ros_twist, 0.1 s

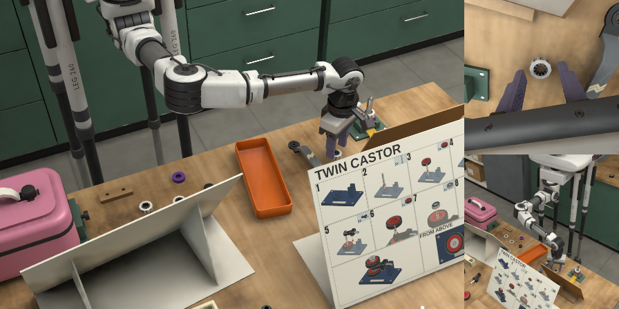R 705 322 31, -1 0 -100, 35 -94 0, 44. Base. Camera 1541 -425 1055, -64 34 -69, 50 86 -3

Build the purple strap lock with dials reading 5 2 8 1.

twist: {linear: {x: -0.010, y: -0.003, z: -0.048}, angular: {x: 0.00, y: 0.00, z: 0.00}}
gripper: {position: 0.044}
cmd_vel: {linear: {x: 0.000, y: 0.000}, angular: {z: 0.00}}
